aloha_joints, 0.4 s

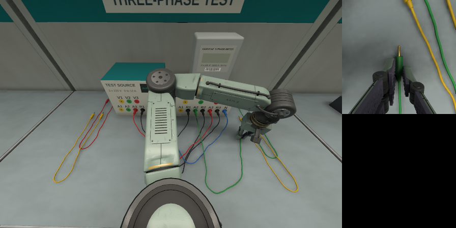R joints -11 105 85 118 -94 -86 -86, 545 -341 21, 20 -7 -98, -38 -92 -1, 11. Torso joints 597. Base. Head 0 46. Camera 236 0 488, 70 0 -72, 0 -100 0
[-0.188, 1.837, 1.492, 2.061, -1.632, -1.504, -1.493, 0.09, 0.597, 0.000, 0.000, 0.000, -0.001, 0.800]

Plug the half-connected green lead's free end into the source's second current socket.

[-0.217, 1.873, 1.408, 2.074, -1.702, -1.547, -1.490, 0.00, 0.596, 0.000, 0.000, 0.000, -0.002, 0.800]
